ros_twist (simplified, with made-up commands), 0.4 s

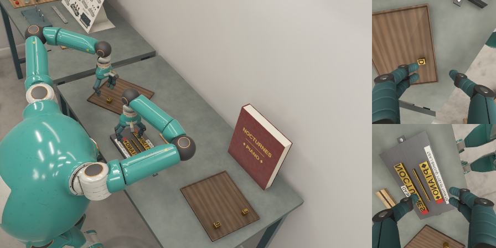R 348 -2 119, 1 0 -100, -93 36 -1, 60, tips 0 -40 145, 12 38 146, -12 37 146. L 397 318 126, 0 0 -100, -95 -31 0, 60, tips 0 39 145, 12 -38 147, -12 -38 147. Base. Camera -229 -929 1336, 49 51 -71, 79 -59 12

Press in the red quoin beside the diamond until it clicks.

right_twist: {linear: {x: 0.036, y: -0.162, z: 0.126}, angular: {x: 0.00, y: 0.00, z: 0.00}}
right_gripper: {position: 0.060}
right_thumb: {thumb_x: 0.000, thumb_y: 0.000, thumb_z: 0.000}
right_index: {index_x: 0.000, index_y: 0.000, index_z: 0.000}
right_middle: {middle_x: 0.000, middle_y: 0.000, middle_z: 0.000}
left_twist: {linear: {x: 0.000, y: 0.000, z: 0.003}, angular: {x: 0.00, y: 0.00, z: 0.00}}
left_gripper: {position: 0.060}
left_thumb: {thumb_x: 0.000, thumb_y: 0.000, thumb_z: 0.000}
left_index: {index_x: 0.000, index_y: 0.000, index_z: 0.000}
left_middle: {middle_x: 0.000, middle_y: 0.000, middle_z: 0.000}
cmd_vel: {linear: {x: 0.000, y: 0.000}, angular: {z: 0.000}}
